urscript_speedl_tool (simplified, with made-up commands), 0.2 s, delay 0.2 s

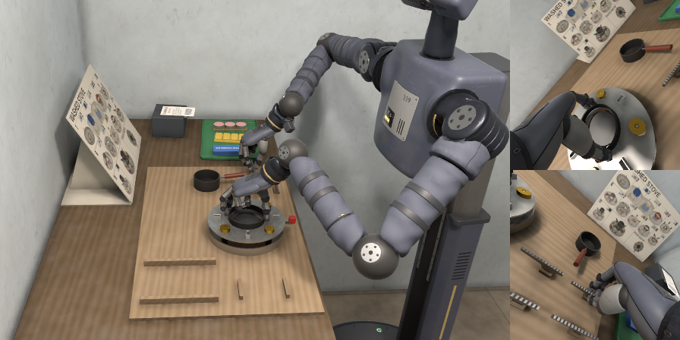R 37 830 1531, 0 100 0, -100 0 -10, 0, tips 15 39 124, 24 53 126, 6 53 125, -10 40 64, -21 39 57. L 23 802 1224, 0 100 0, 97 0 -23, 87, tips 15 4 124, 24 -97 125, 6 -98 125, -10 -43 56, -22 -42 51. Base. Camera 1732, 3 48 87, 100 -5 0

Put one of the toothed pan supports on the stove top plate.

right: speedl(in_tool([0.022, 0.011, -0.100, 0.00, 0.00, -0.13]), a=5)
right: rq_move(255)
right: set_thumb([0.000, 0.000, 0.000])
right: set_index([0.000, 0.000, 0.000])
right: set_middle([0.002, -0.006, -0.001])
right: set_ring([0.000, 0.000, -0.008])
right: set_little([-0.003, -0.005, -0.002])
left: speedl(in_tool([0.000, -0.001, -0.005, 0.00, 0.00, 0.00]), a=5)
left: rq_move(27)
left: set_thumb([-0.005, 0.080, -0.005])
left: set_index([0.005, -0.045, -0.005])
left: set_middle([-0.004, -0.040, 0.000])
left: set_ring([0.000, 0.000, 0.000])
left: set_little([0.000, 0.000, 0.000])
set_base([0.000, 0.000, 0.00])
